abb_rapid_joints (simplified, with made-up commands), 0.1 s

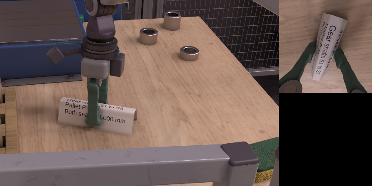R joints -27 74 65 6 44 -43, 448 242 925, -8 4 -100, 90 -42 -9, 45. Camera -295 372 1443, 81 -23 -53, -24 -97 5
MoveAbsJ [-26.7,74.0,65.4,5.6,43.7,-42.5], v10, fine, tool0;
g_MoveTo 44.9;

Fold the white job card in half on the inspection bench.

MoveAbsJ [-28.0,71.5,69.8,2.0,39.5,-38.7], v200, fine, tool0;
g_MoveTo 60.6;
